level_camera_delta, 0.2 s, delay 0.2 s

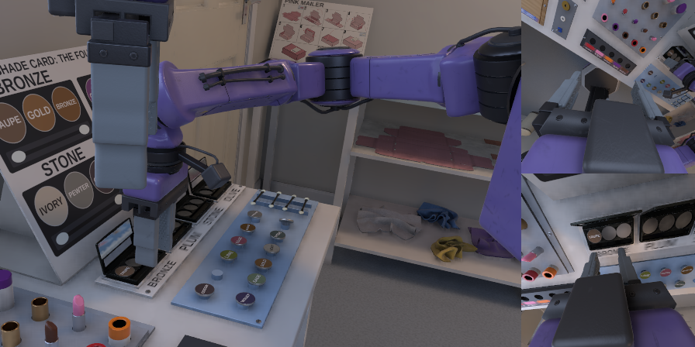R -108 366 608, -1 100 0, 26 0 96, 36. L -76 115 329, 0 100 0, -13 0 99, 94. Base. Camera 409, 4 37 93, 99 -10 0

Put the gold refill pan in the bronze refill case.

R608496526500499499500 L500500500500500500500 B500500500
